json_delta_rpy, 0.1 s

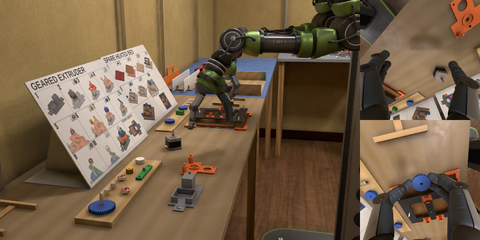R 397 -135 70, -2 -1 -100, -98 20 2, 30, tips 0 -22 145, 12 24 147, -12 25 146. L 369 327 97, 0 0 -100, 71 71 0, 122, tips 0 70 146, 12 -69 147, -12 -69 147. Base. Camera 146 1482 444, 26 -93 -28, -97 -26 -2

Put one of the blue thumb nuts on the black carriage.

{"right": {"position": {"x": -14.8, "y": 13.9, "z": -0.2}, "rotation": {"roll": 0.1, "pitch": 0.2, "yaw": 2.3}, "grip": 0.12}, "left": {"position": {"x": -0.4, "y": 0.2, "z": 0.1}}}
